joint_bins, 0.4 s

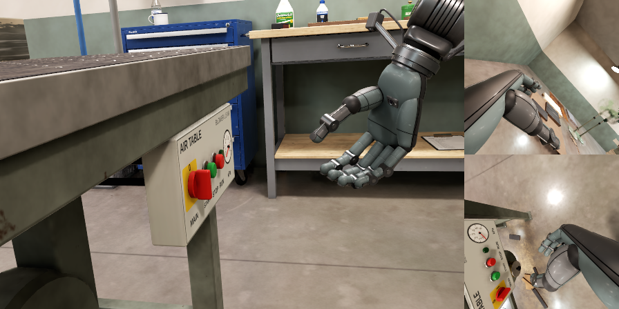R joints -38 92 111 -136 40 43, 411 -757 693, 87 -25 -43, -48 -18 -86, 53, tips 18 20 148, 25 92 149, 5 91 149, -15 92 145, -33 95 130. L joints -13 17 128 -45 -46 138, 538 452 759, 99 -8 -8, -9 -99 -8, 114, tips 18 13 147, 25 -124 148, 5 -124 149, -15 -125 145, -33 -123 122. Torso joints 531. Camera 855 -293 864, -50 -83 -25, -85 53 -6

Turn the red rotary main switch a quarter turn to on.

137 110 121 135 100 149 120 128 128 128 128 128 128 128 128 128 128 128 128 128 128 128 128 128 128 128 128 128 255 128 128 128 128 128 128 128 128 128 128 128 128 128 128 128 128
